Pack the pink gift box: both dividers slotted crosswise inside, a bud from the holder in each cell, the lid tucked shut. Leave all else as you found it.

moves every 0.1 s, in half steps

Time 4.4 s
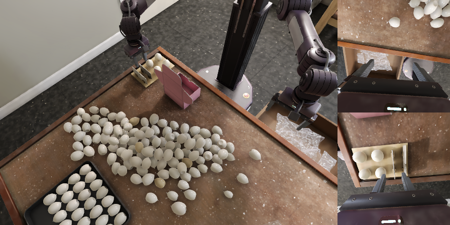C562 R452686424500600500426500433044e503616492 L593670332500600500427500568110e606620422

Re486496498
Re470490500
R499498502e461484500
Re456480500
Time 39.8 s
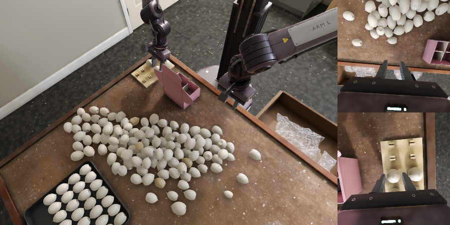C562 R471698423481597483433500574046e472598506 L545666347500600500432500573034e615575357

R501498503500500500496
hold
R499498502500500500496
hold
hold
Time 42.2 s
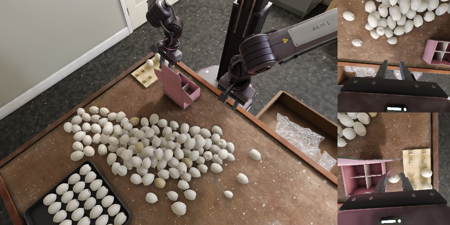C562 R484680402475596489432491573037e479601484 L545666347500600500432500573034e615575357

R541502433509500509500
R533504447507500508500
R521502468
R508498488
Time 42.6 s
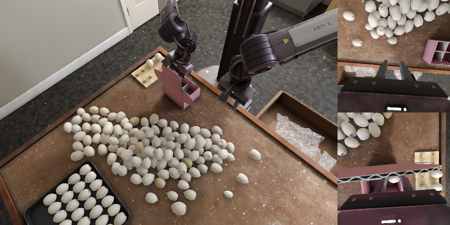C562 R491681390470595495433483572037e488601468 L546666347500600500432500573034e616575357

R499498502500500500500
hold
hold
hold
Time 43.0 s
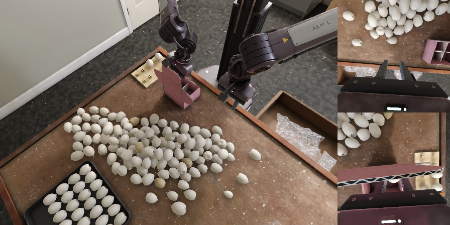C562 R491681390470595495433483572037e489600467 L545666347500600500432500573034e615575357

R499520497
R497542497501498503500
R496548498501498503500
R496546500
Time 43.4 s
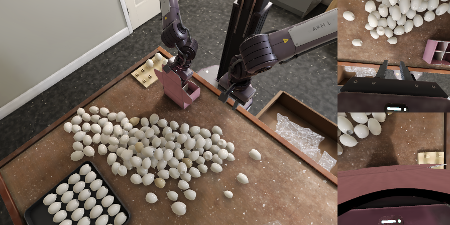C562 R491689389469595496433481571037e490600465 L546666347500600500432500573034e616575357

R500538500494500495500
R504532500487500490500
R504524500482500486500
R504518500481500483500
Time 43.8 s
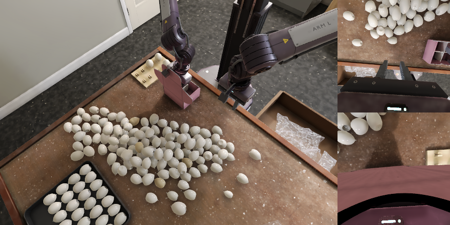C562 R491697388475596488432491573037e489601468 L546666347500600500432500573034e615575357

R501512503488500488500
R498508505
hold
hold
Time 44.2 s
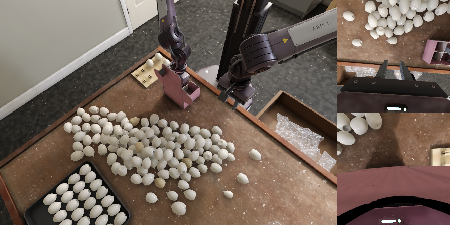C562 R491699388480597483432499573037e487602471 L545666347500600500432500573034e615575357

hold
hold
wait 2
R498498504
hold
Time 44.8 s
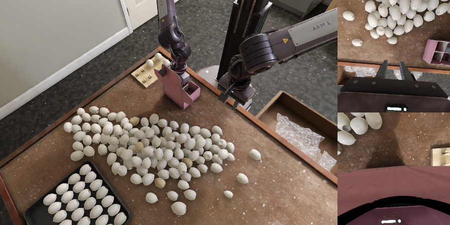C562 R491699388480597483432498573037e487602471 L546666347500600500432500573034e615575357

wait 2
R500498504500500500510
R500498504500500500503
R501484503e494492493
R501460503
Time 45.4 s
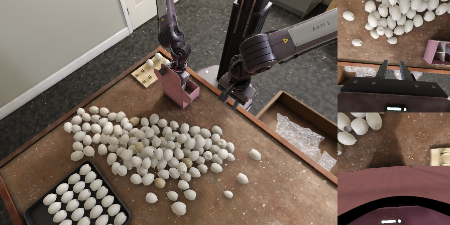C562 R491696388480597483432498573042e486601471 L546666347500600500432500573034e615575357

R501436503
R506422505
R501428522
R485456557500500500500e470498548
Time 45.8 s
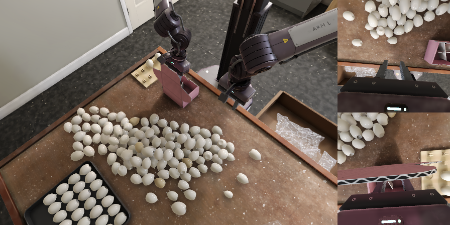C562 R491683390480597483432499573040e482600476 L546666347500600500432500573034e615575357

R477484582498500499500
R474502592
R476512592
R481518592501500498500
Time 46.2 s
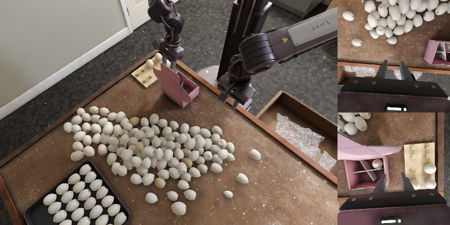C562 R486682408480596482432500573040e474600494 L545666347500600500432500573034e615575357

R487522593501502498500
R490524590e478478573
R493522580
R494518567500502500500
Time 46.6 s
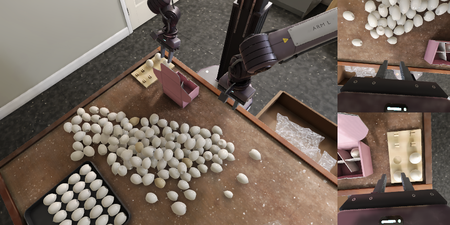C562 R483687430481597483432500574040e470595510 L546666347500600500432500573034e615575357

R496512544
R498504519
hold
hold
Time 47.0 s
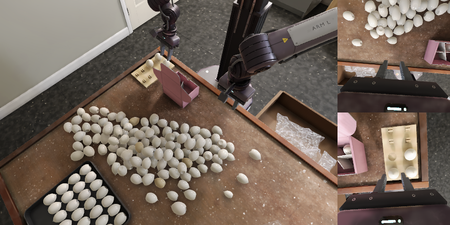C562 R482688433481597483433500574040e469594515 L545666347500600500432500573034e615575357

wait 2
R501500503
hold
R501508503500500500510 L492502512500498500482
R502520501 L473508532497492501500
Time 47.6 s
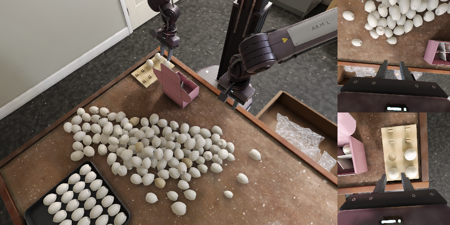C562 R482689433481597483433500574040e469594515 L545666348500600500431500573034e615575357

R502528501 L456514550494486504500e463516505
R499530502 L443516564493482506500
R501528503 L438516571493480506500
R501528503 L436520574491480505500
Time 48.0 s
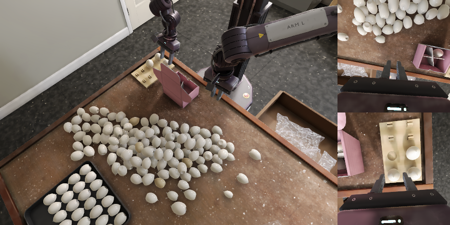C562 R482695433481597483433500574050e471596513 L534669358497600495424501565016e606580360

R501520503 L437520573491478505500
R501508503 L438518571493478506500
L438518571493480506500
L438518571493480506500
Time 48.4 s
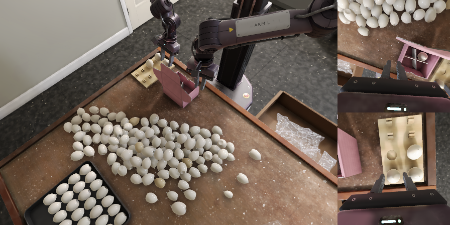C562 R482699433481597483433500574050e471596513 L518675376495599488413502549016e592588366

L438518571493480506500e428520544
L440520572491480505500e428518549
L449528560493482506500
L465542544496488505500e465528550
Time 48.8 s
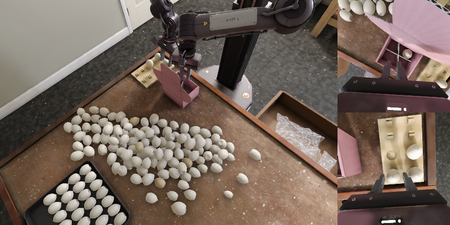C562 R482699434481597483433500574050e471596513 L504680391494598482406501535016e577593377

L481550522497494503500e487532544
L496554509499498502500e502530534
L504548500
L505536498
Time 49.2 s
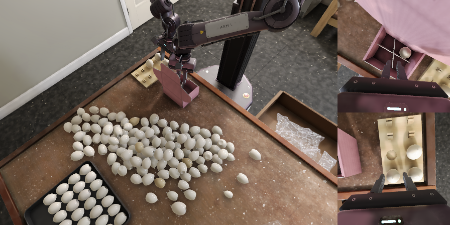C562 R482699433481597483433500574050e471596513 L502692394494598480405500532016e576599384

L502522501
L502508501500500500500
hold
hold
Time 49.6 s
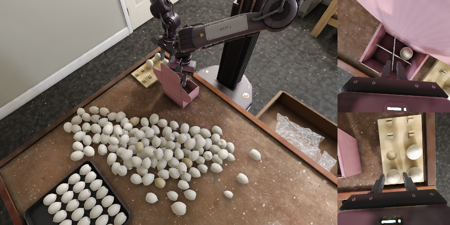C562 R482699433481597483433500574050e471596513 L501695394494598480405500533016e575599385

hold
L503500499
hold
R505500498 L502498501
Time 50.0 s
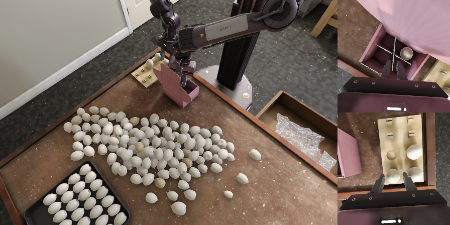C562 R482699433481597483433500574050e471596513 L501695394494598480405500532016e575599385

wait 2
R503498499
hold
R503498499500500500496 L503498499500500500496
hold
R502498501500500500496 L502498501500500500496
hold
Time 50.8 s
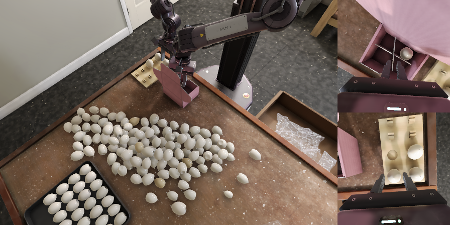C562 R483699433481597483433500574050e471597512 L501695394494598480405501533016e575599385

hold
R502498501499500502496 L504500502499500502497
hold
R503500499500500500496 L504498500500500500497
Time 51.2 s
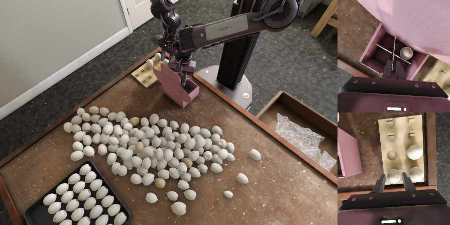C562 R483699433481597482433500574046e471596512 L501695394493598480405500533012e575599385

L503498499500500500497
R502498501
R502498501500500500496 L502498501500500500497
hold
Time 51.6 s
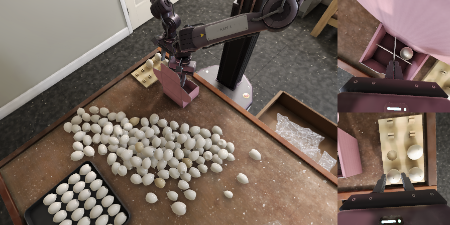C562 R483699433481597483433500574042e471597512 L501695394493598480405500533002e575599385

R504498502500500500496 L503498499500500500497
hold
R503498499500500500496
L502498501500500500505
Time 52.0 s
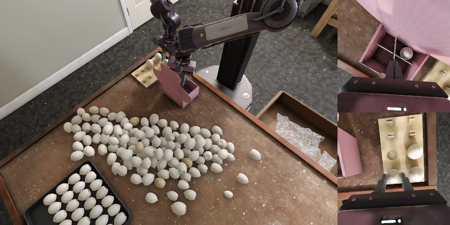C562 R483699433481597483433500574039e471597512 L501695394494598480405500533001e575599385

R503498499499500502496
hold
hold
R502498501500500500505
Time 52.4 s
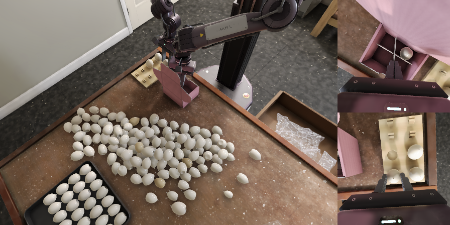C562 R483699433481596482433500574038e471597512 L501695394494598480405501533001e575599385

hold
R502482501 L506500501502510501500
R502462501e489488504 L507500499502520501500
R502452501 L508498497500524500500
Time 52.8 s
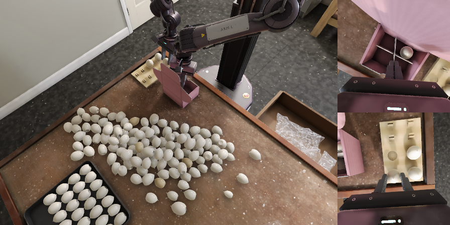C562 R483696433481597482433500574038e470595513 L502695394493598481407500538002e576599384

R502450501 L507498499500524500500
R502454501 L508498497499524502500
R502460501 L507498499499526502500
R503474499 L507498499500524500500
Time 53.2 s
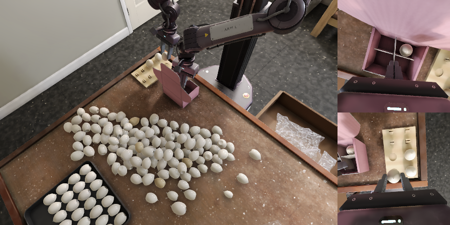C562 R483685433481597482433500574038e469593516 L503695393488598482417500556002e578597380

L507498499500524500500
L507498499500524500500
L507498499500524500500
L504498500500516500500
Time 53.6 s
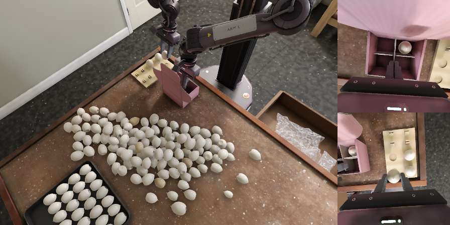C562 R483684433481597482433500574038e469593515 L504695393485598485429500571002e580595377

hold
hold
hold
R502498501
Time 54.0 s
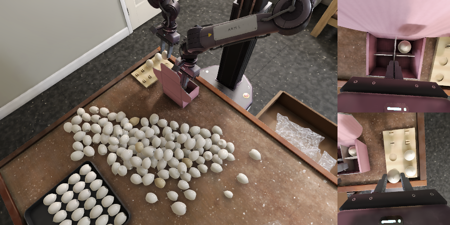C562 R483684433481597482433500574038e469593515 L504695393485598485431500573002e580595377

L504498500
hold
hold
L503500499
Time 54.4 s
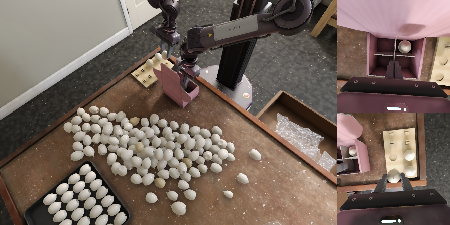C562 R483684433481597482433500574038e469593516 L504695393485598485431500572002e580595377

hold
hold
L502498501500500500513
hold
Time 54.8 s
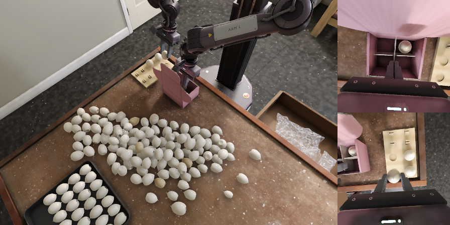C562 R483684433481597482433500574038e469593516 L504695393485598485431500572002e580595377

hold
hold
L503496499e495494496
L503474499e499488488
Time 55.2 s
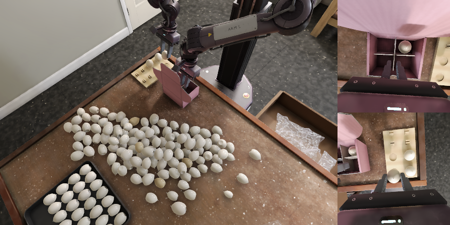C562 R483684433481597482433500574038e469593516 L504694393485598485431500572015e580594377

L503448499e506484483
L510436493e512482477
L522434481503500499500e519480471
L538448458504500495500e533478466
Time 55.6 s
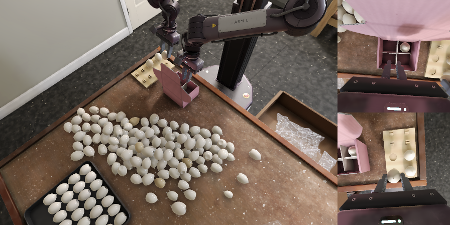C562 R483684433481597482433500574038e469593516 L507680390485598487431500573015e583591371

R503498497 L556466438505500494500e547476464
R507492470502498501500 L564476430508500493500e553474465
R514486440505498504500 L564478430508500493500e551474468
R520484417507498508500 L564478430505502494500e552472471
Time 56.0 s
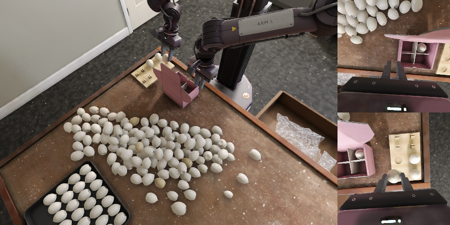C562 R484682426480597484432498574038e470596509 L519675376490599491431500573015e595585364

R527484405509496509500 L562476429505502494500
R540488406509498509500e545526375 L564476430508500493500
R555496415510500511500e557518379 L565476433508500493500
R556502433509498510500e559510397 L563476434505500494500
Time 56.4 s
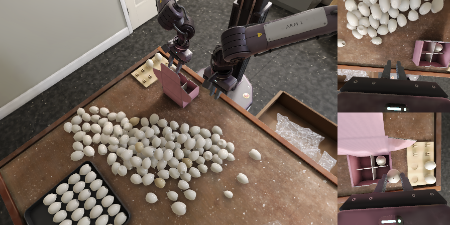C562 R494681404472596492432487572038e481603483 L535670358496600497432500573015e607578359

R551502450507498508500 L560476435505502494500
R528500476505500504500 L551480446505502494500
R509500495 L538484458502500495500
R498500504 L521490479
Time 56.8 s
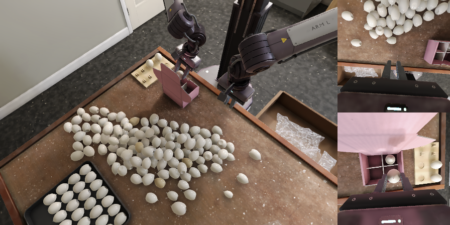C562 R499681399469595495432482571038e489603473 L546666347500600500432500573015e615574357

hold
hold
L501498503
hold
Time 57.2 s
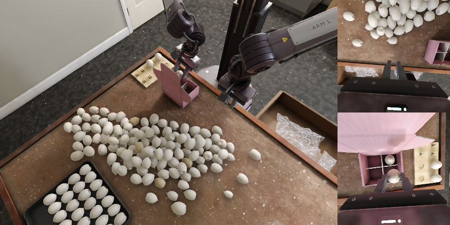C562 R499681399470595494432482571038e488603473 L546666347500600500432500574015e615573357

hold
hold
hold
hold
hold
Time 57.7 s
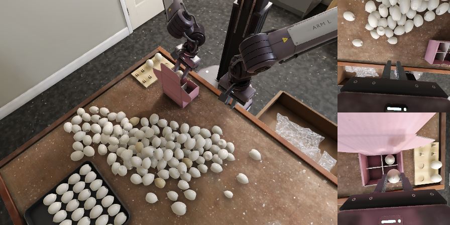C562 R499681399470595494432483571038e488603473 L546666347500600500432500573015e615573357

R498498505 L500498504
L498498505
hold
hold
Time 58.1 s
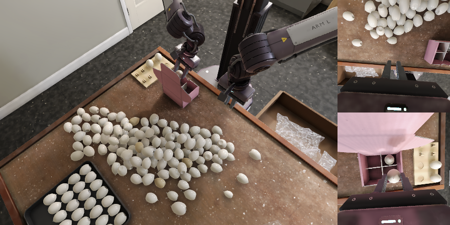C562 R499681399470595494432482571038e488603473 L545666347500600500432500573015e615573357

L501498503
R501500503
R501516503
R499536502
R499546502
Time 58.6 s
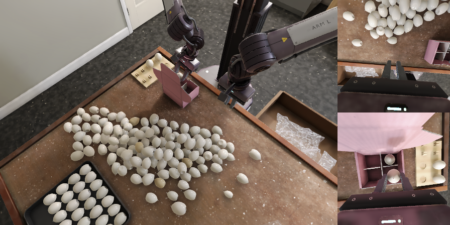C562 R499687399470595495432482571038e488603473 L545666347500600499432500573015e615573357

R501546503498500499500
R502540501494500495500
R501532498491500491500
R503524499487500490500
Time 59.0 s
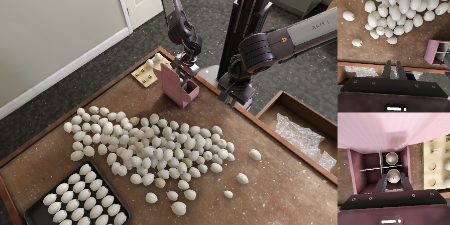C562 R499696398474596490431488572038e487603473 L545666347500600500432500573015e615573357

R505518498482500486500
R504512502486498487500
R498508505
R498504505
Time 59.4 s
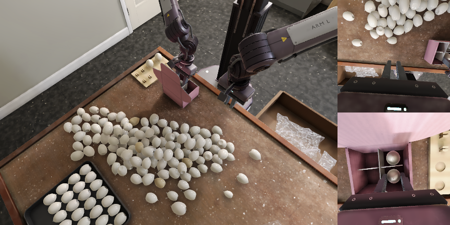C562 R499699398480597483430499572038e483603478 L545666347500600499432500574015e615573357

R498500504
hold
hold
R498498504500502500510
R498498504500502500503
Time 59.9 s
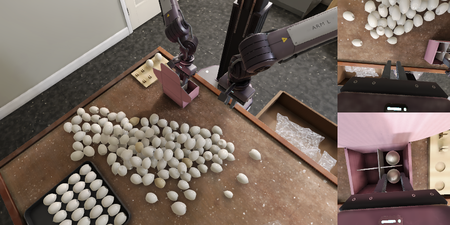C562 R499699398480597483431498572038e483603478 L545666347500600500432500573015e615573357

R501496503500500500500
R502476501e493492497
R502448501e486490502
R501422507e484494511
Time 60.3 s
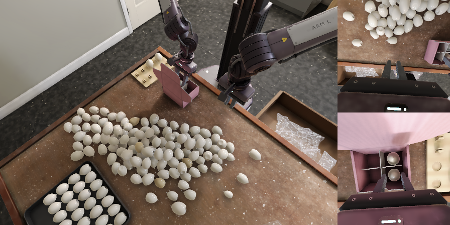C562 R499695398480597483431498572041e482601479 L545666347500600500432500573015e615573357

R500412515e488496517
R478436539e477494538
R451476566498500499500e462486566
R432504579e455478581
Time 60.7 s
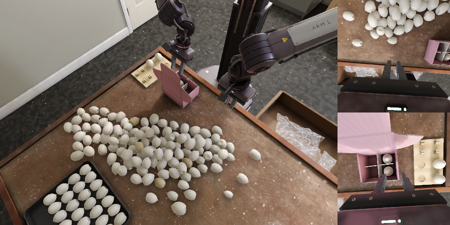C562 R494680406480596482431499572041e476600489 L546666347500600500432500573015e615573357

R427514579499500497500e459472578
R425518574499502497500e464470570
R422518566
R421518563500502500500
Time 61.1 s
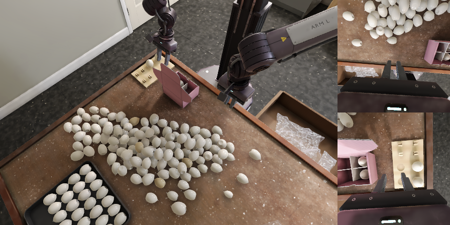C562 R477684422481597482431500573041e467593505 L545666347500600499432500573015e615574357

R421520563
R432518555500502500500
R445514545
R468508527
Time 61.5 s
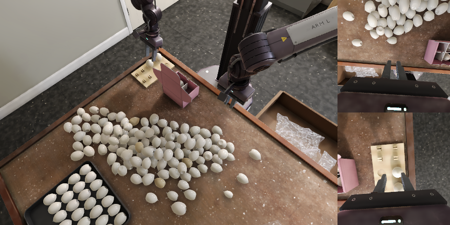C562 R462688434482597482432500574041e465588516 L545666347500600499432500573015e615573357

hold
hold
R502498501
hold
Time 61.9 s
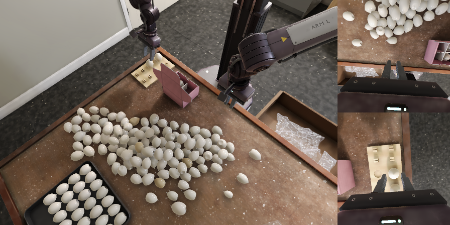C562 R460688435481597482432500574041e465587517 L545666347500600499432500573015e615573357

hold
hold
hold
R503498499
hold
